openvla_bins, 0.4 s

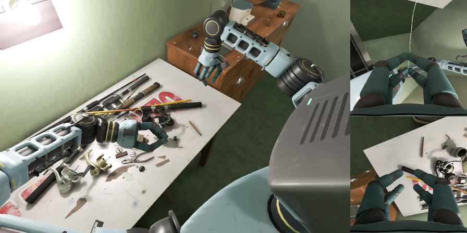R 130 -154 778, -1 65 76, -85 39 -35, 20, tips 19 -18 131, 19 18 131, -19 18 131, -19 -18 131. L -42 68 589, 92 16 34, 8 -97 24, 0, tips 19 3 130, 19 -7 131, -19 -6 130, -19 4 131. Camera 734, 3 -63 -78

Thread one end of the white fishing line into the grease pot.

128 128 128 128 128 128 46 128 128 128 128 128 128 128 128 128 128 128 128 127 107 135 99 121 80 0 128 128 128 128 128 128 128 128 128 128 128 128
